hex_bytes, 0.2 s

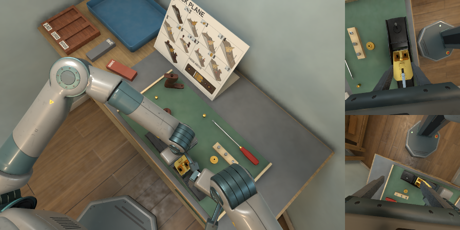R 116 753 61, 0 100 0, -82 0 57, 128. L 21 939 222, 0 100 0, -77 0 -64, 60. Base. Camera 1012, 0 92 40, 100 0 0

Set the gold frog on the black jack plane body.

8008008008008008000007FA8038107F78007FF608800800800
